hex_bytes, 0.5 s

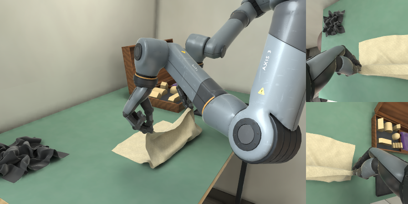R 147 343 916, 22 87 -44, -38 49 78, 0, tips 16 41 124, 24 50 125, 6 49 125, -14 43 56. L 0 333 691, 49 87 -1, 87 -49 -4, 0, tips 18 -45 123, 24 -53 126, 6 -43 122, -14 -43 56. Base. Camera 1224, 1 34 94, 100 -4 0

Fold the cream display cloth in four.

8698F77CE92388B8EDFFF8008008008008008008008008008008008008AD7007E66CA89870EFFF800800800800800800800800800800800800800800800
